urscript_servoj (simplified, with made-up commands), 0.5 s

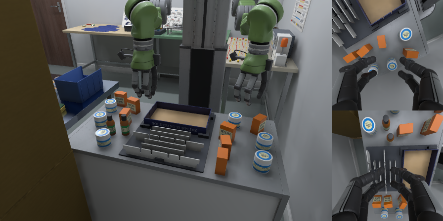R joints -12 19 53 30 134 128 -33, 604 -89 198, 0 0 -100, -100 1 0, 11, tips 18 -14 146, 18 14 146, -18 14 147, -18 -13 147. L joints 7 -12 78 39 131 132 95, 516 249 188, 0 1 -100, -87 50 0, 52, tips 18 34 146, 18 -34 146, -18 -34 146, -18 34 147. Torso joints 816. Base. Camera 1244 182 522, -83 -26 -50, -29 96 -1
right: servoj([-0.2089, 0.3396, 0.9238, 0.5234, 2.3458, 2.2325, -0.5827])
right: rq_move(232)
right: set_thumb([0.018, -0.014, 0.146])
right: set_index([0.018, 0.014, 0.146])
right: set_middle([-0.018, 0.014, 0.147])
right: set_ring([-0.018, -0.013, 0.147])
left: servoj([0.1209, -0.2165, 1.3636, 0.6867, 2.2893, 2.3115, 1.6518])
left: rq_move(150)
left: set_thumb([0.018, 0.034, 0.146])
left: set_index([0.018, -0.034, 0.146])
left: set_middle([-0.018, -0.034, 0.146])
left: set_ring([-0.018, 0.034, 0.147])
set_torso([0.816])
set_base([0.000, 0.000, 0.0000])

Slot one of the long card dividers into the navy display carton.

right: servoj([-0.1998, 0.3266, 0.9349, 0.5291, 2.3479, 2.2358, -0.5931])
right: rq_move(231)
right: set_thumb([0.018, -0.013, 0.146])
right: set_ring([-0.018, -0.014, 0.147])
left: servoj([0.1094, -0.2258, 1.3726, 0.6921, 2.2808, 2.3172, 1.6581])
left: set_ring([-0.018, 0.034, 0.146])
set_base([0.014, 0.072, -0.0018])
